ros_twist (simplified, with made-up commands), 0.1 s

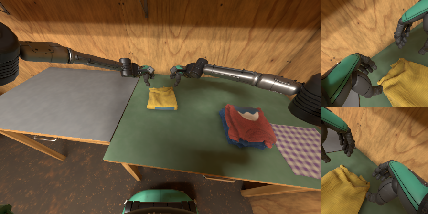R 694 -79 921, 23 22 -95, 93 23 28, 45, tips 15 17 124, 21 77 125, 4 77 125, -13 78 121, -28 79 109. L 698 61 918, 22 -22 -95, -93 26 -27, 46, tips 15 -16 125, 21 -77 126, 4 -77 125, -13 -78 122, -28 -79 109. Base. Head 0 40. Camera 139 0 1293, 68 0 -74, 0 -100 0

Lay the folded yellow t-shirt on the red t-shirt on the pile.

right_twist: {linear: {x: -0.128, y: -0.005, z: -0.006}, angular: {x: -0.08, y: 0.32, z: -0.07}}
right_gripper: {position: 0.045}
right_thumb: {thumb_x: 0.000, thumb_y: 0.000, thumb_z: 0.000}
right_index: {index_x: 0.000, index_y: 0.000, index_z: 0.000}
right_middle: {middle_x: 0.000, middle_y: 0.000, middle_z: 0.000}
right_ring: {ring_x: 0.000, ring_y: 0.000, ring_z: 0.000}
right_little: {little_x: 0.000, little_y: 0.000, little_z: 0.000}
left_twist: {linear: {x: -0.126, y: 0.009, z: -0.006}, angular: {x: 0.13, y: 0.30, z: -0.03}}
left_gripper: {position: 0.046}
left_thumb: {thumb_x: 0.000, thumb_y: 0.000, thumb_z: 0.000}
left_index: {index_x: 0.000, index_y: 0.000, index_z: 0.000}
left_middle: {middle_x: 0.000, middle_y: 0.000, middle_z: 0.000}
left_ring: {ring_x: 0.000, ring_y: 0.000, ring_z: 0.000}
left_little: {little_x: 0.000, little_y: 0.000, little_z: 0.000}
cmd_vel: {linear: {x: 0.000, y: 0.000}, angular: {z: 0.00}}
head: {pan: 0.00, tilt: 0.00}
